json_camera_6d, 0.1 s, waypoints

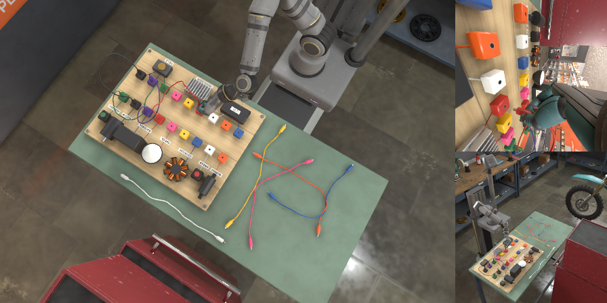R -101 -173 1161, -61 -21 77, -54 82 -20, 1, tips 14 30 104, 13 51 105, 5 38 53. Base. Camera 1159, 0 -24 -97
{"arm": {"position": [-0.101, -0.173, 1.161], "rotation": [0.585, 0.534, 0.610, -0.536, 0.820, -0.203], "gripper": 0.001, "thumb": [0.014, 0.030, 0.104], "index": [0.013, 0.051, 0.105], "middle": [0.005, 0.038, 0.053]}, "base": [0.000, 0.000, 0.000]}

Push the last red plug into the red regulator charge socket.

{"arm": {"position": [-0.101, -0.172, 1.165], "rotation": [0.585, 0.534, 0.610, -0.536, 0.819, -0.204], "gripper": 0.001, "thumb": [0.014, 0.039, 0.101], "index": [0.014, 0.041, 0.102], "middle": [0.005, 0.038, 0.053]}, "base": [0.000, 0.000, 0.000]}
